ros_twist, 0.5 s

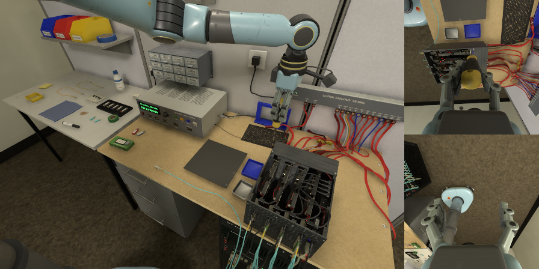R 507 -241 1056, -5 0 -100, 0 -100 0, 104. L 360 671 1061, 1 0 -100, 12 99 0, 32. Camera 423 133 1419, -42 63 -65, 86 51 -6

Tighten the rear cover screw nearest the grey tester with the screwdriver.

right_twist: {linear: {x: 0.000, y: 0.001, z: 0.000}, angular: {x: 0.00, y: 0.00, z: 0.00}}
right_gripper: {position: 0.104}
left_twist: {linear: {x: 0.005, y: 0.008, z: -0.001}, angular: {x: 0.00, y: 0.00, z: 0.01}}
left_gripper: {position: 0.000}
